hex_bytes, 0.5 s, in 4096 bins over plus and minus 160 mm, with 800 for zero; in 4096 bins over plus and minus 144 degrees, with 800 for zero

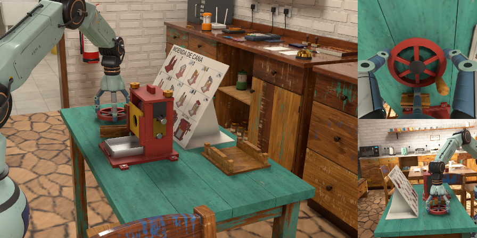R -238 509 1490, 0 100 0, 95 0 -30, 116, tips 0 -66 147, 56 33 147, -58 33 147. Base. Camera 540, 1 34 94, 100 -2 0

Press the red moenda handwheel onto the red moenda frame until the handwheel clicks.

7408CB52B8008008004A2800800800800800800800800800800800800
